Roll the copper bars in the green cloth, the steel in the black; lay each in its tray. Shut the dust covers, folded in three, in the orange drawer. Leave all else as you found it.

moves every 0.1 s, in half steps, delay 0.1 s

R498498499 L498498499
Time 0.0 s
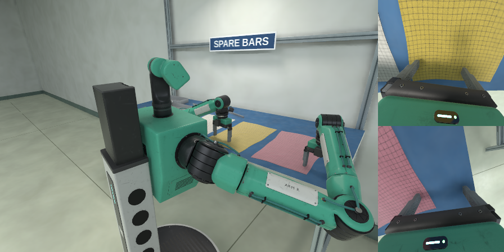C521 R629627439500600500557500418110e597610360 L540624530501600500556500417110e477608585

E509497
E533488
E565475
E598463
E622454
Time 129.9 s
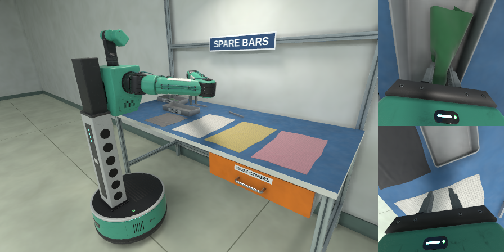C521 R501600637499600500581501559040e520552545 L445625779499600501430500428032e361563739

L499494499500500500515
L497498497499500499512
hold
L496498499
hold
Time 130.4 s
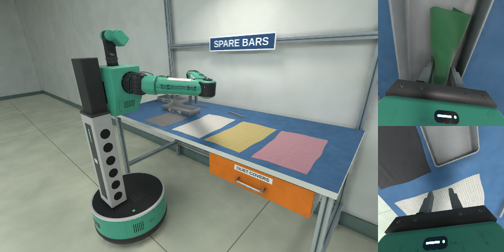C521 R501600637499600500581501559040e520552545 L445625779500600500430500428044e361563739

hold
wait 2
L499486499
L499476499
L499470499
L497464500
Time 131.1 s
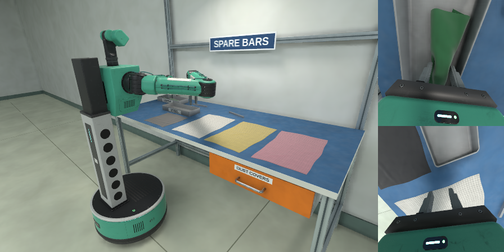C521 R501600637499600500581501559040e520552545 L445621779500600500430500428044e360561739

L497454500
L496450499
L493450498
L490452498
L486456500
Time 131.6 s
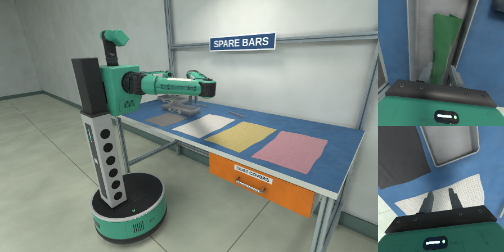C521 R501600637499600500581501559040e520552545 L444609779500600500430500428044e359556741

L483460500
L486468500
L490474498
L493486498e507490502
L497494500e504490499
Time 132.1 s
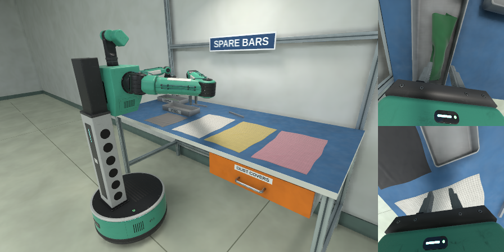C521 R501600637499600500581501559040e520552545 L441601779500600500430500428044e356553742

L497498500e507496499
hold
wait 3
L497500500
hold
hold
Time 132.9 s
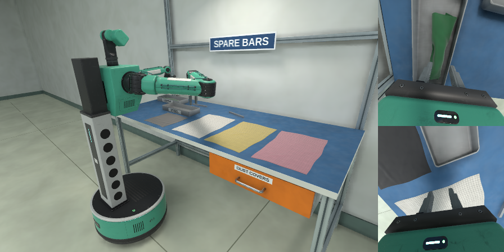C521 R501600637499600500581501559040e520552545 L441601780500600500430500428044e356552742

L499498499
hold
R510498499 L494498489500500500503
R528500500 L489498472
R547502502500502500500 L481498457500500500493
R559504504500504500500 L478498449
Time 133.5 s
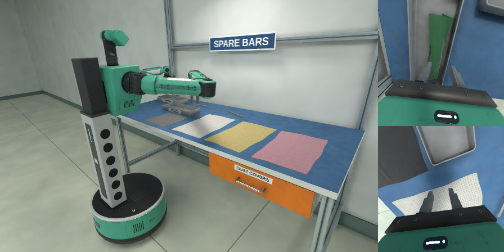C521 R507601637499600500581501559040e520552545 L439601774500600500430500428044e351553743

R568506504 L475498440500500500494
R573506504501502499500 L474498430
R578506502501504499500 L471498425
R579506504 L470500426
R581506505500504497500 L471500430499500501495e475504502
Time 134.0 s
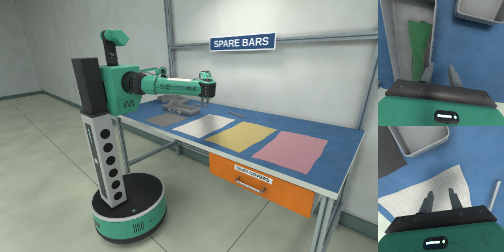C521 R528603639499600500583501556040e520553546 L432601756500600501430501428038e340556744

R585506504500504497500 L473498432e477498503
R585506504 L471498430
R582506504501504499500 L470498426
R579504504e505492537 L470498423499498501495
R578504505500504497500e504494541 L471498427
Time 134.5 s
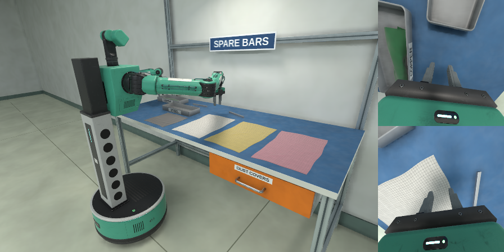C521 R552605641499600500584501554040e521553552 L425601736500600501431500428028e333557744

R581504505500504497500e504500550 L471500430
R578508505 L471500430
R578510505500504497500 L473498429499500499495
R576516504 L471496427
R568528504500504497503 L470498429499500501500
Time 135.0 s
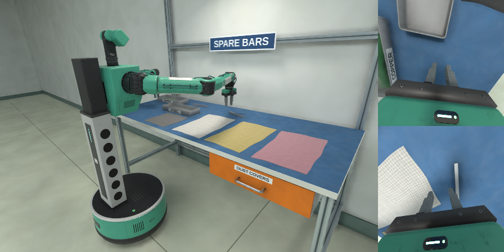C521 R574609643499600500586501551040e521553566 L418601716500600501431501428023e330558744

R555542505 L474500436
R541544505501502499495 L479500447499500501497
R530538502 L482498459
R517524500500502497500 L486498472
R506508500
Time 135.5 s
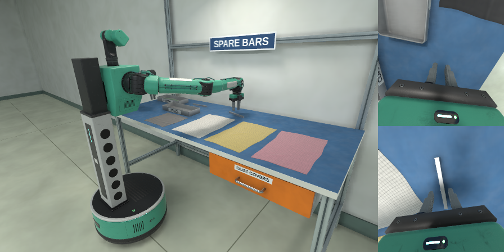C521 R585619644499600500587500549038e519557578 L413601703500600500431500427020e331560744

hold
L499498499
hold
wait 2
R497504500
R497510500
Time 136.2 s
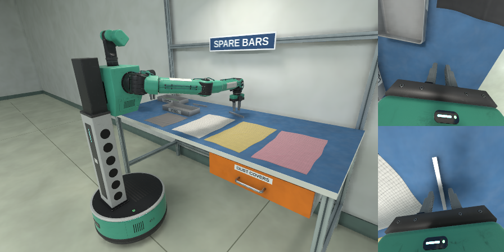C521 R586619644500600500587500549038e518557578 L413601703499600500431499427020e331560744

R496516501500498500500
R496520501
R497522500
R499520499500500500503
R497516497
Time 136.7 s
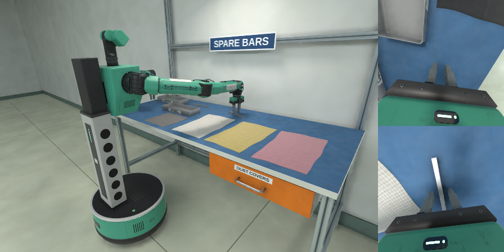C521 R586625644500600500587500549038e518560580 L413601703499600500431499427020e331560744

R496512499500500500495
hold
hold
hold
hold
hold
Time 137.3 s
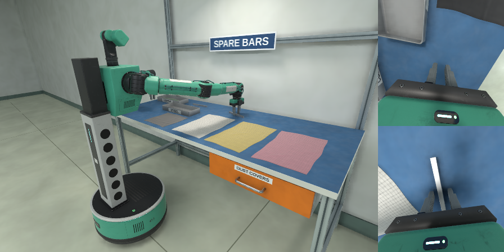C521 R586628644500600500587500549036e517561581 L413601703499600500431499427020e331560744

hold
hold
hold
hold
R497498497500500500464
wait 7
R493478501
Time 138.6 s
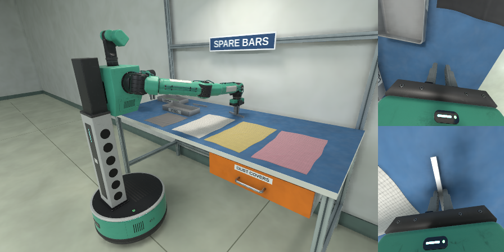C521 R586628644500600500587500549011e517561581 L413601703499600500431499427020e331560744

R487458507499498499500e501478496
R474450519
R461452535501498499500
R448470553500494500500
R441488563500490500500
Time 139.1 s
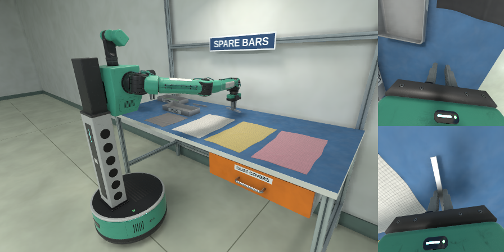C521 R578618652501600500585500552011e518557579 L413601703499600500431499427020e331560744

R437496567500490500500
R435496566500492500500e492498538
R435496566501492501500
R435494566501492501500
R436496566500492500500
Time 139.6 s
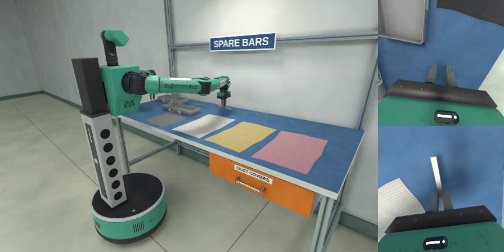C521 R560618670500600500581500559011e516557587 L413601703499600500431499427020e331560744

R437496564500492500500
R440496561500492500500
R441496560500492500500
R440494561500492500500e478496558
R438494566500492500500e472494558
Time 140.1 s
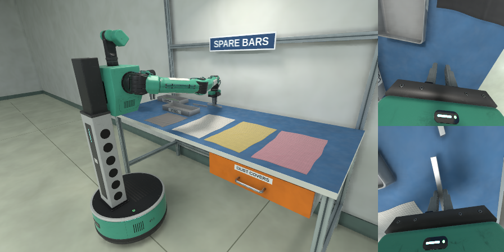C521 R544618688500600499576500565011e512558600 L413601703499600500431499427020e331560744

R437494567501492499500e471500562
R437498564500492500500e465504565
R437498564500492500500e461502566
R437496564501492501500e458500566
R437496564501492499500e455498569
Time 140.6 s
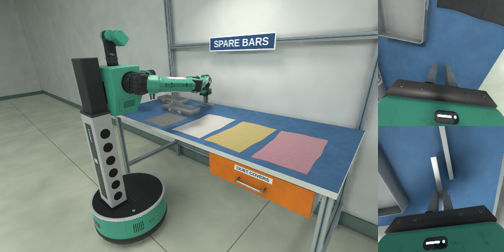C521 R526618706500600500571500571011e503558616 L413601703499600500431499427020e331559744

R438496563501492499500e451496570
R446502556500494500500
R456510543500496500500
R468522531
R480526520
